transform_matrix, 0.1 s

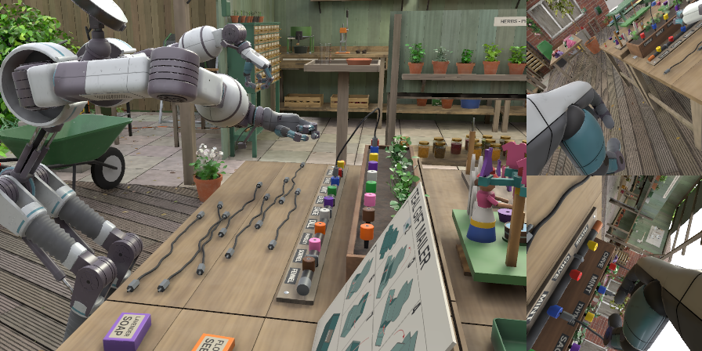R 835 50 158, 82 -54 -20, 55 84 -1, 9, tips 24 37 133, 26 79 135, 9 54 93. L 541 596 234, 0 0 -100, -98 18 0, 9, tips 24 -37 133, 26 -79 135, 9 -54 93. Base. Camera 1034 -1515 499, -21 94 -28, 98 22 -1
right matrix: -0.173 0.546 0.820 0.835 0.105 0.838 -0.536 0.050 -0.979 -0.006 -0.202 0.158; gripper: 0.009; thumb: 0.024 0.037 0.133; index: 0.026 0.079 0.135; middle: 0.009 0.054 0.093
left matrix: -0.184 -0.983 -0.004 0.541 -0.983 0.184 -0.004 0.596 0.004 0.004 -1.000 0.234; gripper: 0.009; thumb: 0.024 -0.037 0.133; index: 0.026 -0.079 0.135; middle: 0.009 -0.054 0.093
base: 0.000 0.000 0.000

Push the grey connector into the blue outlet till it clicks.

right matrix: -0.165 0.603 0.781 0.851 0.118 0.798 -0.591 0.021 -0.979 -0.005 -0.203 0.125; index: 0.026 0.080 0.135
left matrix: -0.184 -0.983 -0.005 0.541 -0.983 0.184 -0.003 0.597 0.004 0.004 -1.000 0.233; index: 0.026 -0.080 0.136
